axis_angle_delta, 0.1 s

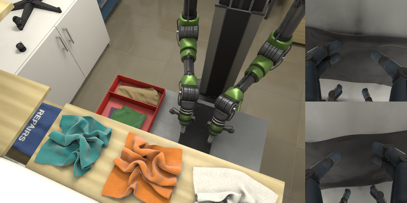R 506 -77 48, -4 8 -100, -100 1 4, 54, tips 0 -36 145, 12 35 146, -12 35 147. L 507 52 48, -4 -8 -100, 100 -1 -4, 53, tips 0 36 145, 12 -35 146, -12 -35 146. Base. Camera 975 12 1183, -42 -24 -88, -37 92 -8

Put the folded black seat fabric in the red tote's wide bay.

right position: 0.0 0.2 -0.5; gripper: 5.5; thumb: 0.0 0.0 0.0; index: 0.0 0.1 0.0; middle: 0.0 0.0 0.0
left position: -0.1 0.0 -0.5; rotation: -0.93 -0.36 -0.03 0.5; gripper: 5.4; thumb: 0.0 0.0 0.0; index: 0.0 0.0 0.0; middle: 0.0 0.0 0.0
base: 0.0 0.0 0.0
